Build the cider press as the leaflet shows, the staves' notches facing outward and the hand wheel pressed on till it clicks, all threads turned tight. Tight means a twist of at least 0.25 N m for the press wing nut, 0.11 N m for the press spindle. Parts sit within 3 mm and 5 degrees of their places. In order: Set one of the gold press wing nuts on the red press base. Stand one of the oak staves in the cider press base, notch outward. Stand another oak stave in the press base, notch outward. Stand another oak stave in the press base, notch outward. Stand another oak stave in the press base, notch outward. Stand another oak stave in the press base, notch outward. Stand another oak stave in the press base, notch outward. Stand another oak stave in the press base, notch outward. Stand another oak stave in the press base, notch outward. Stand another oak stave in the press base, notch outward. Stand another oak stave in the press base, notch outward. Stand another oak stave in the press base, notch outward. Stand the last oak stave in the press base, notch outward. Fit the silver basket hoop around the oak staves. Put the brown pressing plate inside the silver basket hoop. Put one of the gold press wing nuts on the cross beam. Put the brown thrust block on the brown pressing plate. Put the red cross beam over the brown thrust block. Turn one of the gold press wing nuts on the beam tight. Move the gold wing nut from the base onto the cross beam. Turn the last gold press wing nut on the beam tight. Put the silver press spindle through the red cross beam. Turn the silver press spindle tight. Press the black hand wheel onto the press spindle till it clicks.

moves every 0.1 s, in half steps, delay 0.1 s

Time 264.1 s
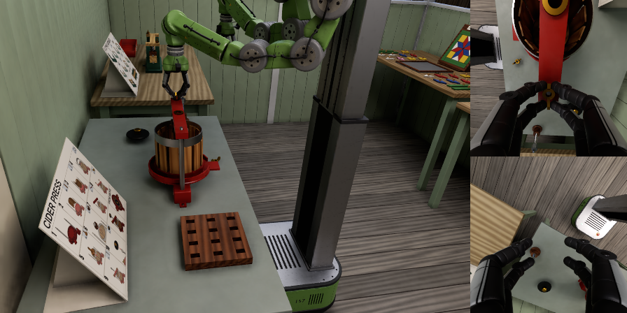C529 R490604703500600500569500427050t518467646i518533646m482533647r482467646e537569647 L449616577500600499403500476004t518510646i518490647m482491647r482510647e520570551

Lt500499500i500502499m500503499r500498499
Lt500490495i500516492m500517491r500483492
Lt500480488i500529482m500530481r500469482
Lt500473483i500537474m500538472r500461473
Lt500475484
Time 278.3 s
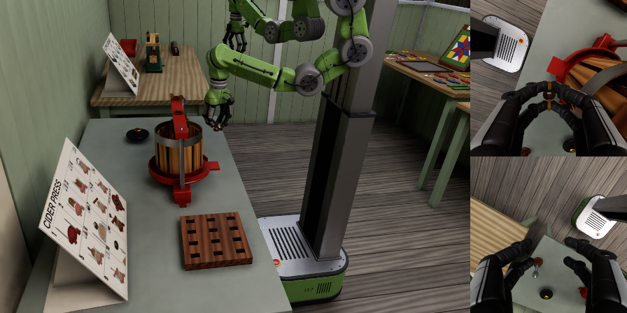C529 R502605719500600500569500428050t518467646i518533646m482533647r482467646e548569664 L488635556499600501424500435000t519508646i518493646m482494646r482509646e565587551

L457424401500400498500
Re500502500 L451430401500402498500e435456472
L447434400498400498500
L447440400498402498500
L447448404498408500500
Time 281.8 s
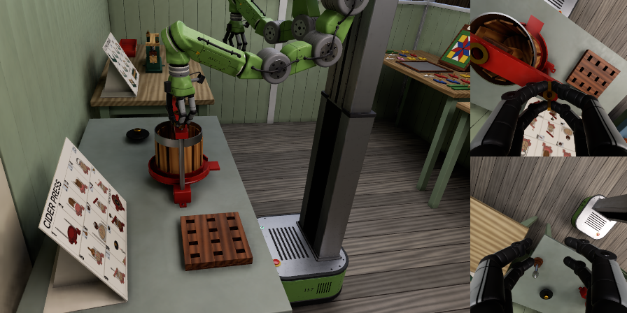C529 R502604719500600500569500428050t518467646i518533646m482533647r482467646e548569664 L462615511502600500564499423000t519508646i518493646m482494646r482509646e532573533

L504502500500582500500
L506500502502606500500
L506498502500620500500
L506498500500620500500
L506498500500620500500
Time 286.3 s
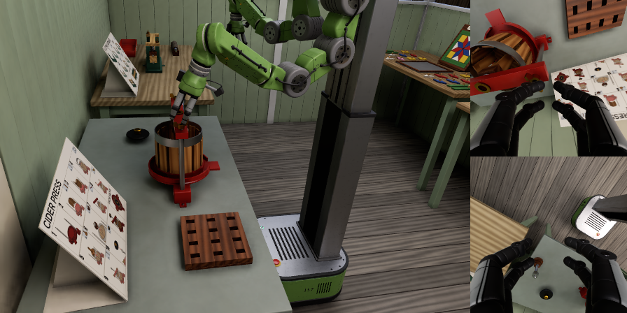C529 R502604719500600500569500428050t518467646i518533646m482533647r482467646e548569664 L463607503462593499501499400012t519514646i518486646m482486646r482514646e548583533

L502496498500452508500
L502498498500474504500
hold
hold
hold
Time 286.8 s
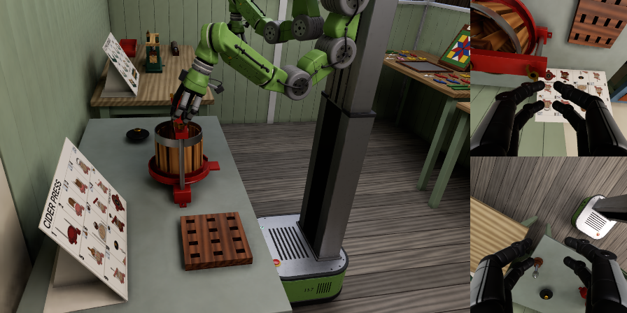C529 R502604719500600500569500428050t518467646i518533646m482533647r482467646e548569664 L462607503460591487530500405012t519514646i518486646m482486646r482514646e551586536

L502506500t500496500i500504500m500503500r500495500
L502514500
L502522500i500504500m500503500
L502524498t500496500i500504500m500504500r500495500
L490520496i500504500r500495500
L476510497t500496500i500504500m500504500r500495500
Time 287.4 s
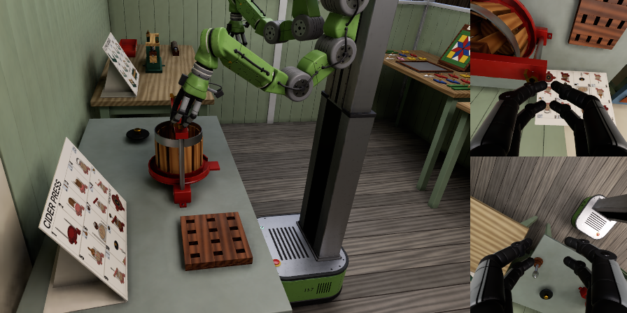C529 R502604719500600500569500428050t518467646i518533646m482533647r482467646e548569664 L462611503460591487530500405003t519510646i518491646m482489646r482509646e552588537

L464502509t500496500i500504500m500504500
L461500527
L469500547t500499500i500501500m500501500r500497499
L478500559t500495498i500503499m500505498r500493497
L498506560
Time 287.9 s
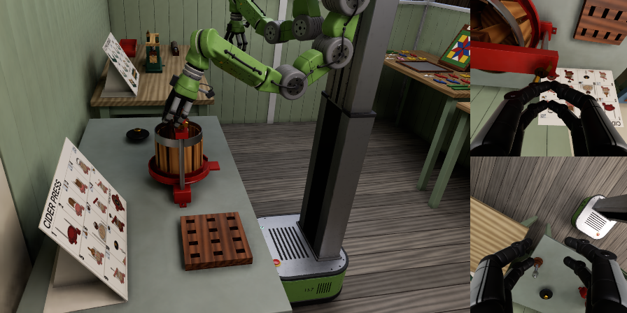C529 R502604719500600500569500428050t518467646i518533646m482533647r482467646e548569664 L455612507460591487530500405000t519509648i518497646m482492647r482506647e547586537

L520502551i500504498
L541498529
L552496506t500491496i500509495m500510495r500489495
L553500476t500489495i500513494m500514494r500485493
L545500453
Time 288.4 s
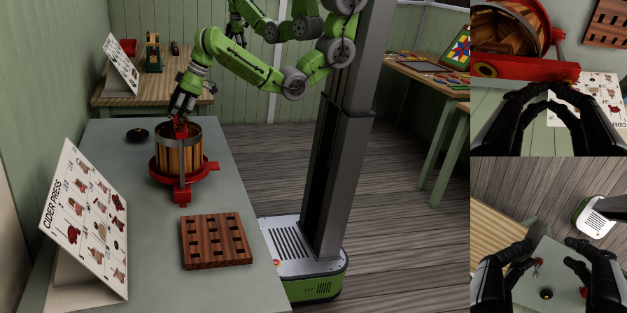C529 R502605719500600500569500428050t518467646i518533646m482533647r482467646e548569664 L459612517460591487530500405000t518506647i518495646m482493646r482505647e552589542

L524502437r500486493
L502502436
L478500447i500514493
L465500467t500498499i500505498m500505498r500495498
L456498495t500494498i500510496m500509496r500490496
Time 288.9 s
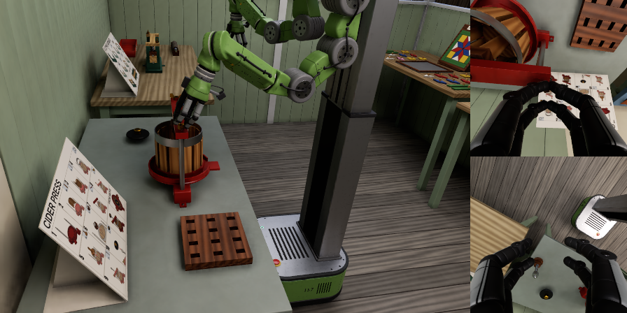C529 R502604719500600500569500428050t518467646i518533646m482533647r482467646e548569664 L463613504460591488530500405000t518505646i518494647m482493646r482504646e553589537

L457498519t500491495i500514493m500514493r500486493
L465498543
L476500557i500512494m500514494
L496504562t500489495
L518504555
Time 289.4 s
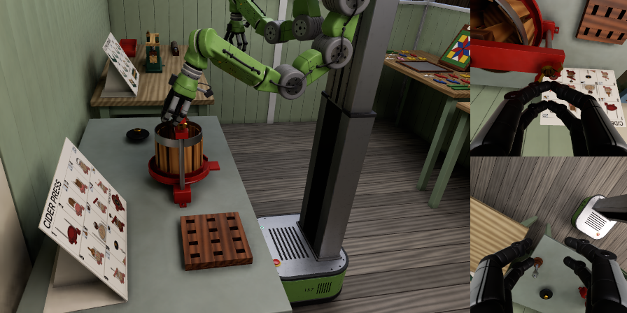C529 R502604719500600500569500428050t518467646i518533646m482533647r482467646e548569664 L454612509460591487530500405000t518508647i518497645m482493646r482504647e546586538

L539500535t500496499i500503499m500505498r500495498
L550498512t501494498i500506498m500507497r500493497
L551498482t501490496i500511495m500512495r500488494
L545500459t501490495i500513493m500514493r500486492
L526502441i500514493r500486493
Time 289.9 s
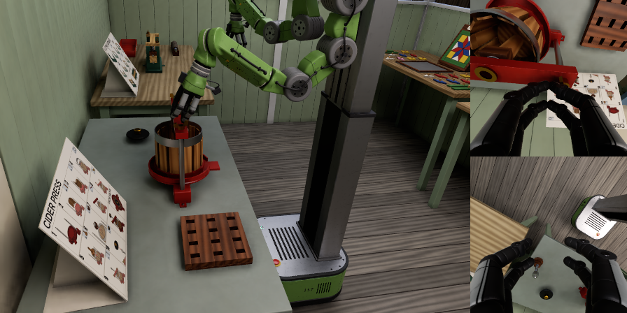C529 R502605719500600500569500428050t518467646i518533646m482533647r482467646e548569664 L462612515460591487530500405000t518506646i518495647m482493647r482504647e555590541

L508504436
L484500442
L469498459t500495498i500509496m500509496r500491496
L458498489t500498499i500505498m500504498r500496498
L456498515i500504498
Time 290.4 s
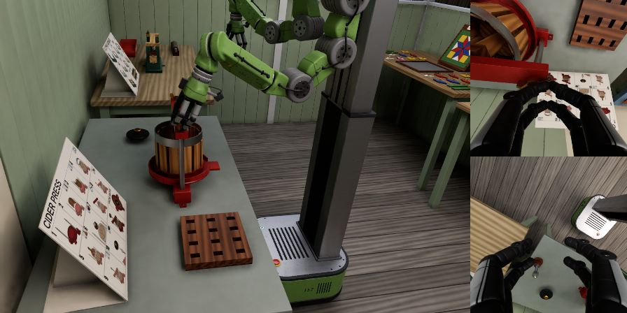C529 R502604719500600500569500428050t518467646i518533646m482533647r482467646e548569664 L461613503460591488530500405000t519506646i518495646m482493646r482504647e551588537

L463498541m500504498
L472500555
L492504562t500496498i500501499m500504498
L514504558
L535500539r500496498
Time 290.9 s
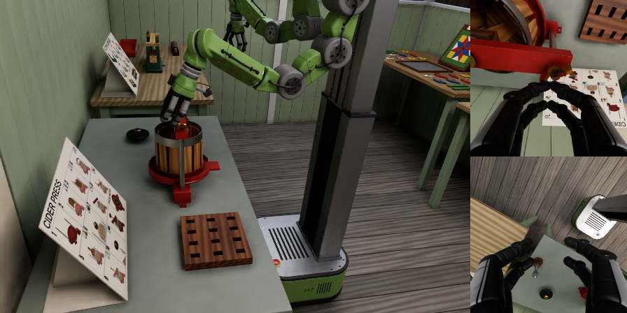C529 R502604719500600500569500428050t518467646i518533646m482533647r482467646e548569664 L453613512460591487530500405000t519508647i518495646m482492646r482505647e546587539

Re500502500 L549498517t500494498i500505498m500506498r500494497e540506513
L552498490t500490495i500510495m500512494r500488494
L549502467t501489495i500512494m500513494r500487493
L532504445i500513494m500513494
L512502436
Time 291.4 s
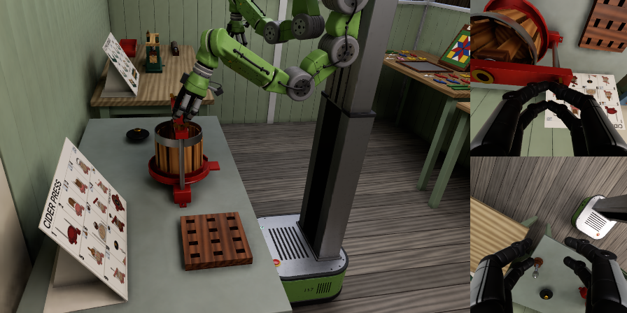C529 R502604719500600500569500428050t518467646i518533646m482533647r482467646e548569664 L463613514460591487530500405000t518505646i518495646m482493646r482504646e555589541

L488500440r500487494
L471500455
L459500483t500494497i500510496m500510496r500490496
L456498509t500492497i500512495m500512495r500488495
L461498537t500491496i500513494m500513494r500487493
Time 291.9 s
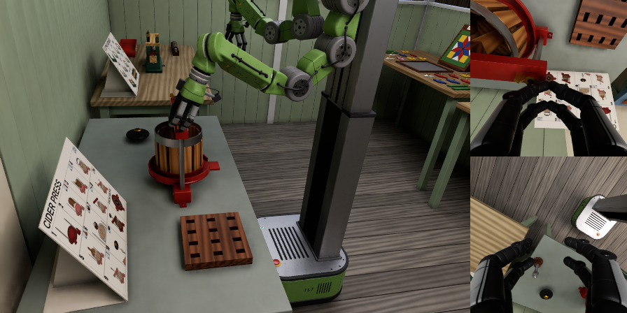C529 R502604718500600500569500428050t518467646i518533646m482533647r482467646e548569664 L460614502460591488530500405000t519506646i518495646m482493646r482504646e550587536

L470498553t500490496i500513494m500514494r500486493
L486502560
L506504558
L521502543t500490495i500511494m500513494r500487493
L529496525t500492497i500509496m500510496r500490496
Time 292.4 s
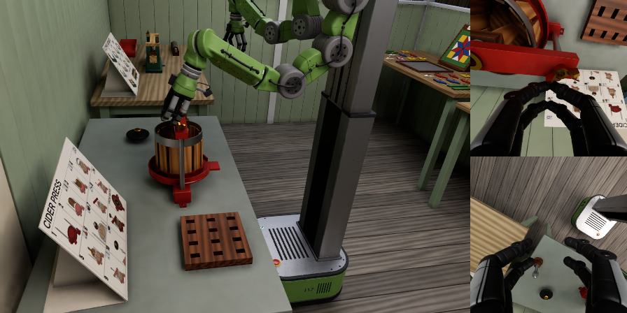C529 R502605719500600500569500428050t518467646i518533646m482533647r482467646e548569664 L453614514460591487530500405000t518507647i518496646m482493646r482504646e548586540

L522478511500498500500t500490495i500512494m500513494r500487494
L512462504500496498500
L504464496502486494500t500495497i500506496m500508496r500493496
L502482492506472490500t500505499i500495499m500497499r500506499
L506496488509450482500t500512500i500487500m500489500r500514500
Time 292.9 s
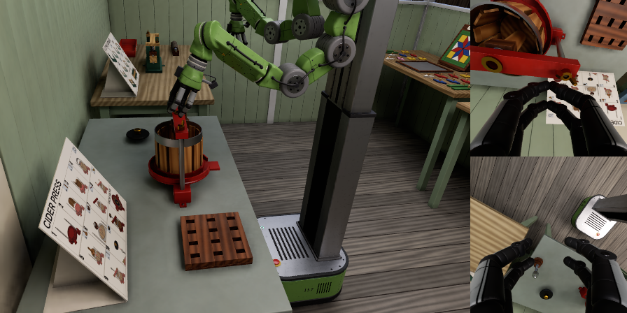C529 R502604719500600500569500428050t518467646i518533646m482533647r482467646e548569664 L458608517462591486534499406000t518507646i518495646m482493646r482504646e548585542

L510502486515432476500i500486502m500489501r500514501
L513504482521418473500i500490502m500491501r500510501
L515504480525414475500
L515504480527420481500
L513504480526430487500i500499500
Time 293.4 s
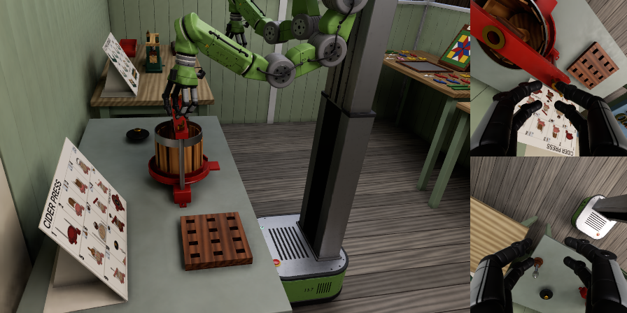C529 R502605719500600500569500428050t518467646i518533646m482533647r482467646e548569664 L460609514490598486581500441021t518518646i518482647m482482646r482518647e536577539

L512502484520448491500
L510500490514466496500
L508500496508484498500
hold
hold
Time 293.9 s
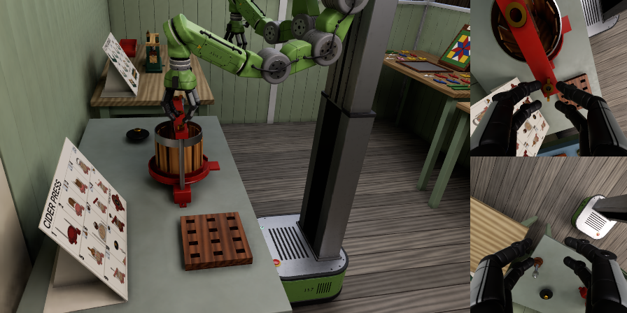C529 R502604719500600500569500428050t518467646i518533646m482533647r482467646e548569664 L463610511501600500598499479022t518519646i518481647m482481646r482519647e532572533

hold
hold
L502514498500498502500
L502526498
L502530498
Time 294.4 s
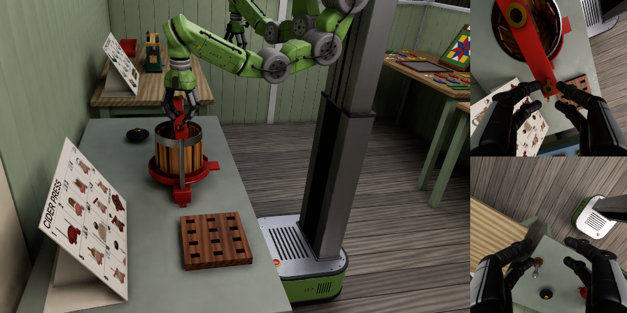C529 R502604719500600500569500428050t518467646i518533646m482533647r482467646e548569664 L462611511500600500598500480022t518519646i518481647m482481646r482519647e532573533

L502522500t500498500i500504500m500502500r500497500
L502512500t500495500i500506500m500505500r500495500
Li500506500r500495500
Lt500495500i500506500m500505500r500495500
Lt500495500i500506500m500505500r500495500e504492502
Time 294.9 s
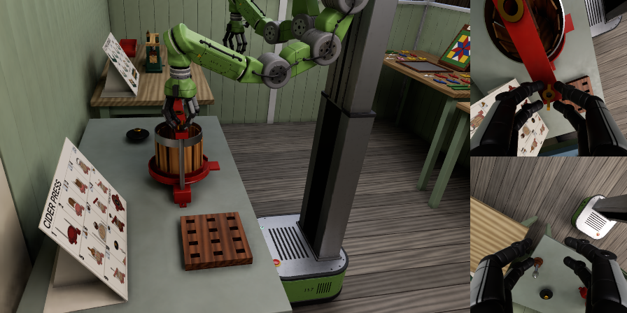C529 R502604719500600500569500428050t518467646i518533646m482533647r482467646e548569664 L462616511500600500598500480013t518515646i518486647m482484647r482515647e533576533

Lt500495500i500506499m500505500r500495500
Lt500495500i500506499m500505500r500495500
Lt500498500i500501500m500505500r500495500
Lt500501500m500505500r500499500
Lt500494497i500510496m500508496r500491496
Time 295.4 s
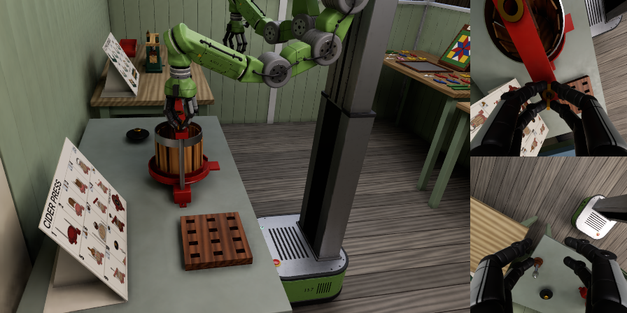C529 R502604719500600500569500428050t518467646i518533646m482533647r482467646e548569664 L462616511500600500598500480003t518510647i518491647m482491647r482509648e533576533

Lt500483492i500524487m500522488r500477487
Lt500474485i500536476m500533477r500465476
Lt500473484i500537474m500536475r500463474
Li500537474
Lr500464475
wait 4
L502496500
hold
hold
L502496500500518500500
L502496500500538500500
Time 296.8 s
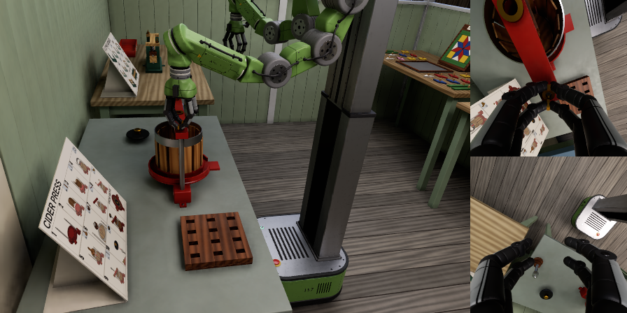C529 R502604719500600500569500428050t518467646i518533646m482533647r482467646e548569664 L462616511500600500598500480000t518507646i518493646m482493646r482507646e533576533

L502496500500560502500
L502496500500576502500
L502496500500584500500
L502496500498584500500
L502496500498576500500
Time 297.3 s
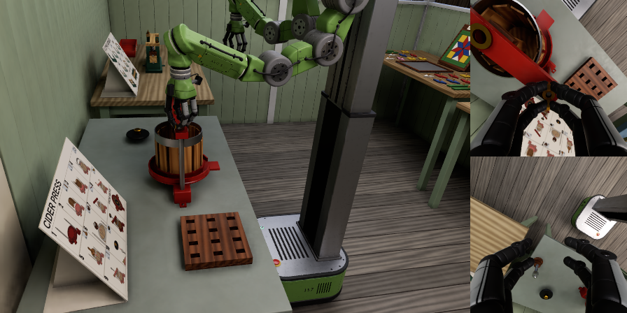C529 R502604719500600500569500428050t518467646i518533646m482533647r482467646e548569664 L463616511500600500574500433000t518507646i518493646m482493646r482507646e533574533

L502496502500564500500
L502496502500552500500
L502496502500546502500
L502496502500544502500
L502496502500544500500
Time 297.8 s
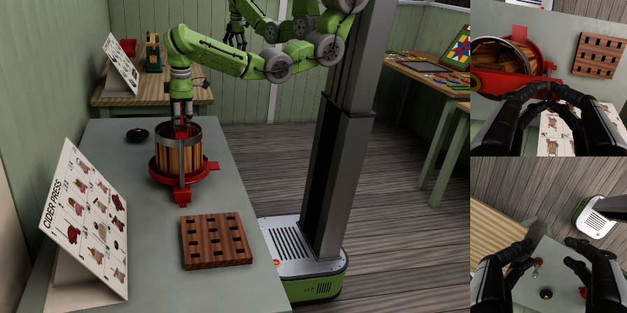C529 R502604718500600500569500428050t518467646i518533646m482533647r482467646e548569664 L463616511500600500528500404000t518507646i518493646m482493646r482507646e534572534

L500496502500544500500
L500496502500544500500
L502496502500544502500
L502496502500544502500
L502496502500544500500
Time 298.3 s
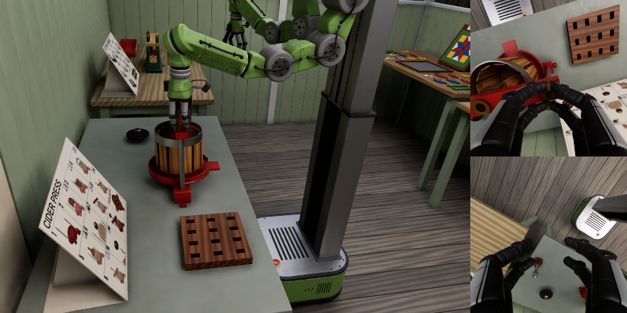C529 R502604719500600500569500428050t518467646i518533646m482533647r482467646e548569664 L463616511500600500489500401000t518507646i518493646m482493646r482507646e534571534

L502496502500544500500
L502496502500546500500
L502496502500546502500
L502496502500544502500
L500496502500544502500t500476485i500538473m500533477
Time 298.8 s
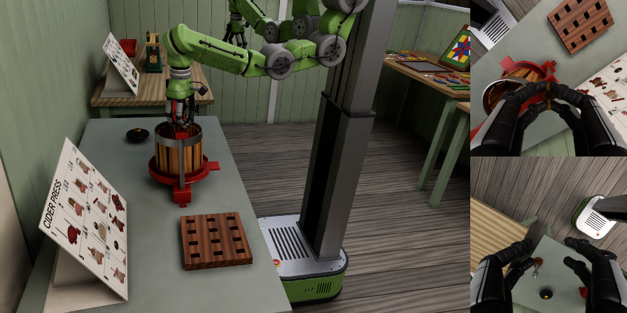C529 R502604719500600500569500428050t518467646i518533646m482533647r482467646e548569664 L463616511500600500452500412000t518506646i518492647m482494645r482509646e535569534

L500496502500534500500
L502496502500524500500
L502498500500500500500
hold
hold
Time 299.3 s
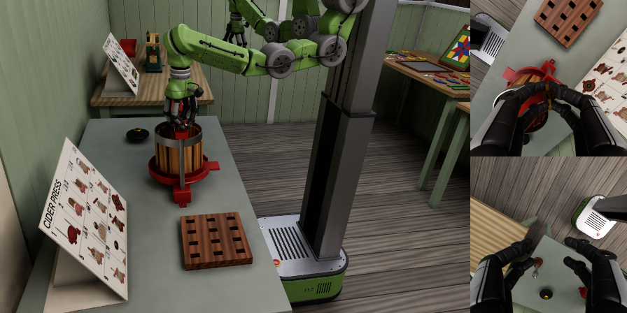C529 R502604719500600500569500428050t518467646i518533646m482533647r482467646e548569664 L463616511500600500435500424000t519505645i518491647m482495645r482510646e535569534

hold
hold
R480514487500496500500t500501500i500499500m500499500r500501500 Lt500479487i500536476m500529480r500464477
R455530473500492500500t500506500i500493500m500493500r500506500 L502496502t500490495i500518492m500514493r500482492
R425548460500486500500t500504500i500496500m500497500r500503500 Lt500501500i500500501m500500501r500499500
R406560451500484500500t500505500i500492499m500492499r500508499 L502492500i500499500m500499500r500499500
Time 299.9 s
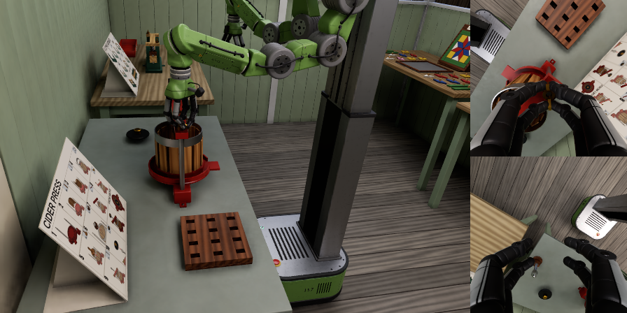C529 R498607716500600500571500430047t518469646i518532646m482531647r482469646e547572664 L463616511500600500437500423000t519506646i518491647m482495646r482510647e535569534

R394568443500482502500t500501500i500498500m500498500r500502500 L502476500r500500499
R394570441500480502500t500504500i500496500m500495500r500504500 L504458498500500500500t500501499i500499499m500499499r500500499
R392570441500480504500i500496500m500496500r500504500 L520454489500498500500t500503499i500498499m500497499r500502499
R394568441500480504500t500510497i500486496m500487496r500514496 L543466475500496500500t500510500i500492499m500490500r500509500
R394566441500480504500t500500501i500499500m500499500r500500501 L577480452500492500500t500515501i500487500m500484501r500514500
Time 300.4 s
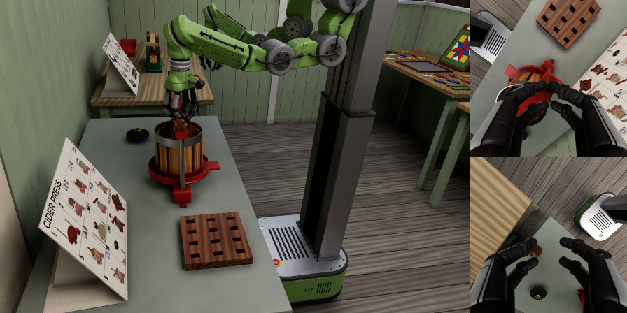C529 R471625703502600500581498442033t518475646i518525646m482524646r482475646e534583664 L463610510500600500437500423004t519509645i518489647m482492646r482512646e535566534

R396564441500478504500t500506499i500492498m500492498r500507498 L602486435500488500500t500518501i500483500m500481501r500517500
R402560445502480504500t500497501i500505502m500505502r500495502 L620492426502488498500t500516501i500484500m500482501r500515500
R414554451502484504500r500497501 L624494426502488498500i500490500
R435540464500488504500t500497501 L626496426500486498500m500494500
R457526477500490504500 L628496428500486496500
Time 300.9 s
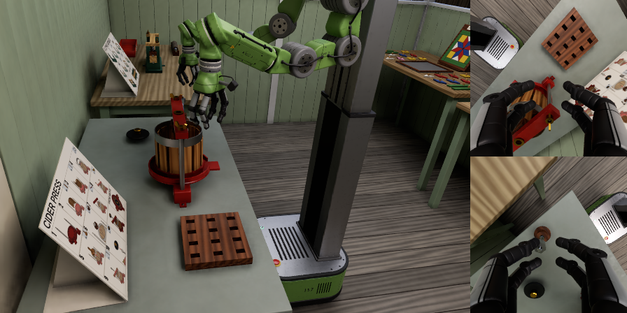C529 R446642689502600500590498457026t518478646i518520646m482521646r482479646e517583663 L488606495498600500444499417047t519531647i518469647m482469647r482532647e553567532

R480510489 L628496430500488496500
R496502496 L628496430500488498500
L630496430500486498500
L630496432500488496500
R502498500500500502500 L630494432500488496500
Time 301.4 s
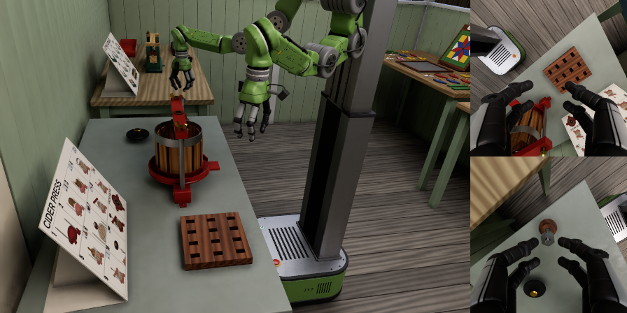C529 R440645686501600500592499461029t518477647i518522646m482523646r482477646e513581662 L519605477498600500454499411049t519533647i518468647m482467647r482533647e568566532

L626494434500488498500
L618490438500488498500
L607490449500490498500
L581488464500492498500
L555492476
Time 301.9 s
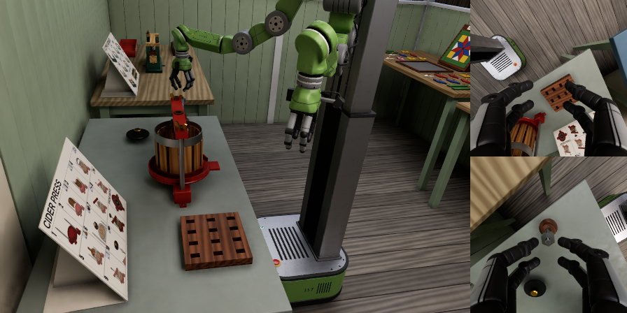C529 R439645686500600500592500461029t518477647i518523646m482523646r482477646e513581662 L549602462499600500463500407049t519533647i518468647m482467647r482533647e576564530

L528494489498498498500
hold
L504500500
hold
hold
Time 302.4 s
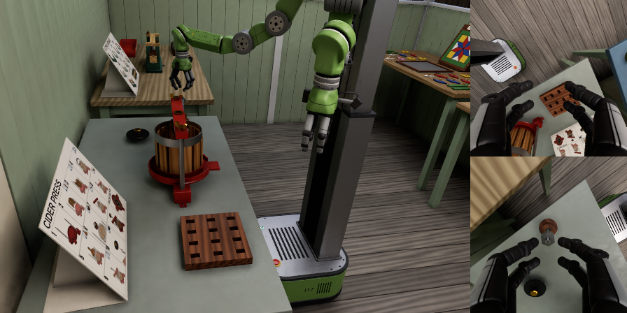C529 R439645686500600500592500461029t518477647i518522646m482523646r482477646e513581662 L556601458500600500465500406049t519533647i518468647m482467647r482533647e577563528

hold
R502498502
L502502500
hold
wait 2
R502520502500494500500
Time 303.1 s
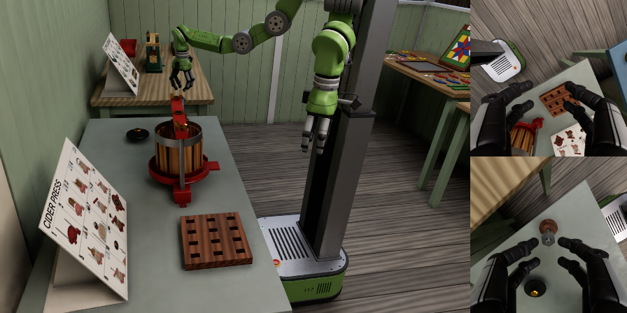C529 R439645686500600500592500461029t518477647i518523646m482523646r482477646e513581662 L556602458500600500465500406049t519533647i518468647m482467647r482533647e577564528

R502544504500488500500
R502560504500488500500
R500556502
R502550500500498502500
R502538500
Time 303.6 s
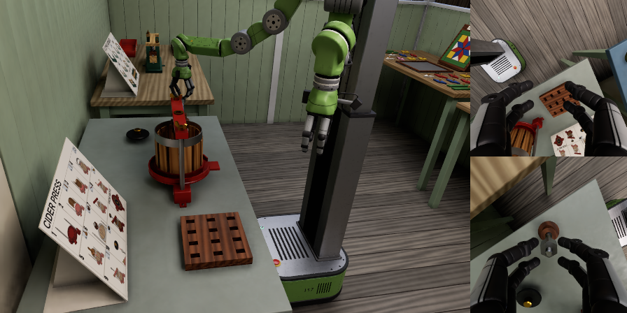C529 R439657686501600500594499467029t518477647i518523646m482523646r482477646e512581663 L556602458500600500465500406049t519533647i518468647m482467647r482533647e577564528

R502518500
R502504500
hold
hold
Rt500503500i500498500m500498500r500503500
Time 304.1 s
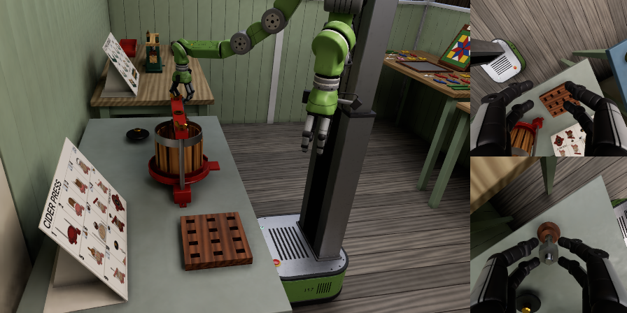C529 R439661686500600500594500467029t518477647i518523646m482523646r482477646e511582663 L556602458500600500465500406049t519533647i518468647m482467647r482533647e577564528

Rt500505500i500496500m500496500r500505500
Rt500505500i500496500m500496500
Rt500505500i500496500m500496500r500505500
Rt500505500i500496500m500496500r500505500
Rt500505500i500496500m500496500r500505500
Rt500505500i500496500m500496500r500505500
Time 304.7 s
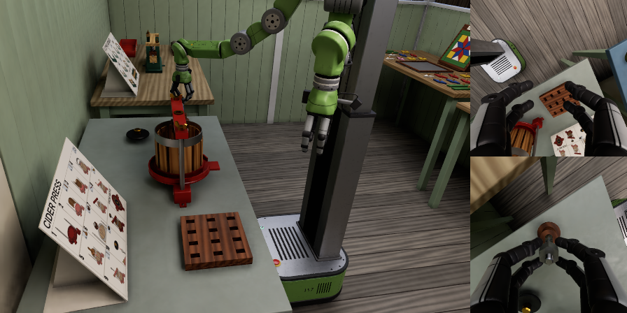C529 R439661686500600500595500467017t518485647i518518646m482518646r482484647e511582663 L556602458500600500465500406049t519533647i518468647m482467647r482533647e577564528

Rt500505500i500496500m500495500r500505500
Rt500505500i500496500m500495500r500505500
Rt500501500i500495500m500501500r500505500
Rt500499500i500495500m500501500r500506500
Ri500494500r500507500
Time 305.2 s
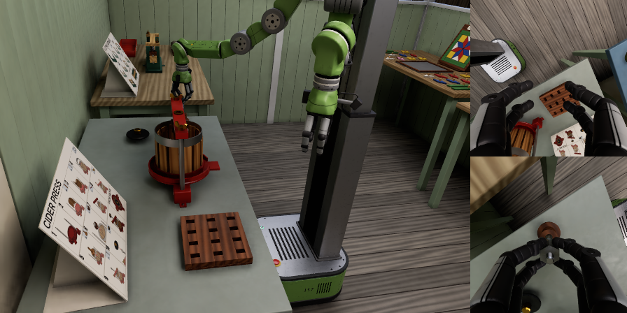C529 R439661686500600500595500467007t518490647i518513647m482514647r482489647e511582663 L556602458500600500465500406049t519533647i518468647m482467647r482533647e577564528

Ri500493500r500506499
Ri500492499
Rt500506498i500491496m500492497r500511495
Rt500514494i500480490m500481492r500522489
Rt500520490i500471483m500473486r500531482
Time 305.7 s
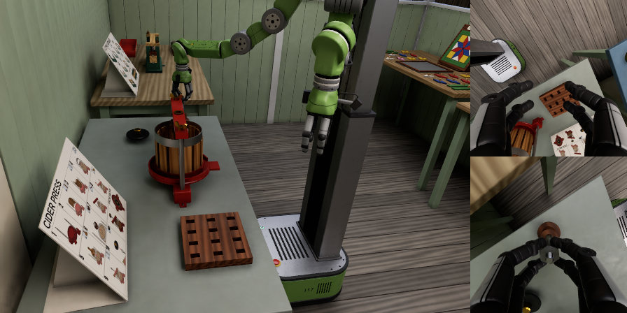C529 R439661686500600500594500467005t518489647i518510648m482514647r482491648e511582663 L556602458500600500465500406049t519533647i518468647m482467647r482533647e577564528

Rt500519490i500469481m500473486r500533480
hold
Ri500470482
Ri500471483
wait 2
R502472500
